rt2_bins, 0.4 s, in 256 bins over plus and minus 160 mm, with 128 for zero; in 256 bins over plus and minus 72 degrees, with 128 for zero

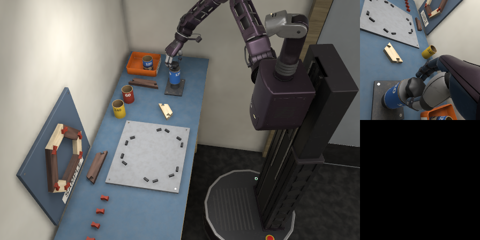R 404 -403 158, 1 0 -100, 77 64 1, 43, tips 12 12 105, 20 67 105, 6 67 106, -8 33 55, -18 33 49. Base. Camera 434 793 1165, -3 -64 -77, -100 5 0

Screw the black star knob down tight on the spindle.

0 128 127 128 128 128 212 120 128 128 128 128 128 128 128 128 128 128 128 128 128 128 128 128 128 128
